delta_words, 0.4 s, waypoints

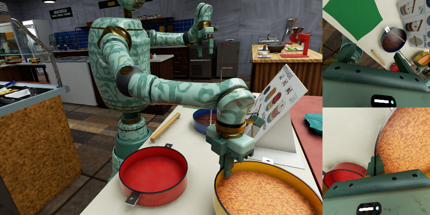R 148 360 399, -1 100 1, 53 2 -85, 3. L 229 125 1040, 0 98 -22, 27 -21 -94, 110. Base. Camera 446, -3 38 93, 100 7 0

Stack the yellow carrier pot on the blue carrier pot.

R left 28 up 111 away 109 tipnear 1 ccw 2 tipright 1 close 2 L away 1 tipaway 0 B500500500
